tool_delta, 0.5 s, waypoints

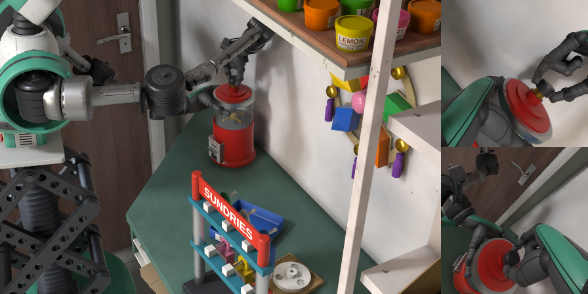R 36 879 1607, 0 100 2, -55 -1 83, 15, tips 17 26 124, 15 67 126, 6 45 63, -10 43 56, -22 42 51. L 33 957 1606, 95 17 -25, -25 0 -97, 96, tips 14 14 122, 21 -112 120, 4 -110 124, -13 -110 120, -29 -104 102. Base. Camera 1147, 0 57 82, 100 0 0

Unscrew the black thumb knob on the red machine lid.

R500499498501500580508t500495500i500506500m500500503r500498502l500500500 L500501499500501500499t498474504i501508503m500515502r501507502l500502501 B500500500
